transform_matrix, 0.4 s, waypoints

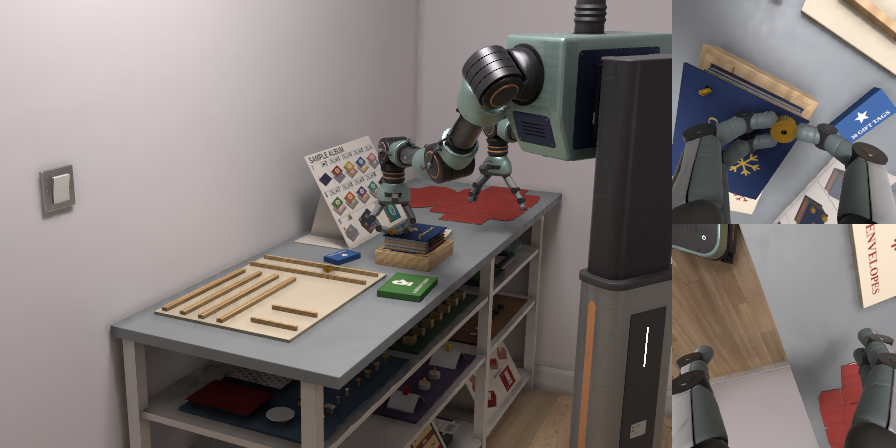R 639 -268 118, 0 -4 -100, 95 32 -1, 126, tips 0 -86 139, 12 85 140, -12 85 140. L 615 116 85, 0 0 -100, 55 84 0, 15, tips 0 19 129, 12 -14 131, -12 -13 130. Base. Camera -1307 1383 741, 84 -48 -26, -49 -87 0
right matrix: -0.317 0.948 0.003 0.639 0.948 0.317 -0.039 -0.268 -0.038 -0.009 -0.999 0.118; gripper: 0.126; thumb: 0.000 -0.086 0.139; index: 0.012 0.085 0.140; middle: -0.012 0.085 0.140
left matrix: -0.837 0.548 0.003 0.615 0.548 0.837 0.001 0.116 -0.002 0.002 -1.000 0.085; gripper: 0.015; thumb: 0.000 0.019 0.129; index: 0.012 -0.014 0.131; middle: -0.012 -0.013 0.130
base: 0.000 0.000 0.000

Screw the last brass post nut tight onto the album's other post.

right matrix: -0.317 0.948 0.003 0.639 0.948 0.317 -0.039 -0.268 -0.037 -0.010 -0.999 0.118; thumb: 0.000 -0.086 0.138; middle: -0.012 0.085 0.141
left matrix: -0.111 0.994 0.006 0.615 0.994 0.111 0.005 0.116 0.005 0.007 -1.000 0.085; gripper: 0.001; thumb: 0.000 0.013 0.127; index: 0.012 -0.009 0.128; middle: -0.012 -0.008 0.128
